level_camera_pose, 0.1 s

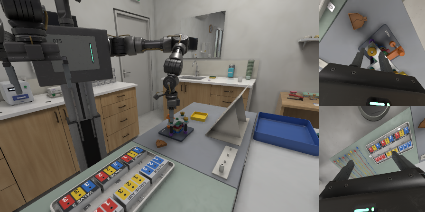R -342 78 423, 0 100 0, 80 0 60, 110. L 60 341 757, 0 100 0, 3 0 100, 42. Camera 465, -1 33 94, 100 3 0
R414519356500600500580500560110 L515585439500600500503500600042

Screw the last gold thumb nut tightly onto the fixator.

L516583440500600500488500599042
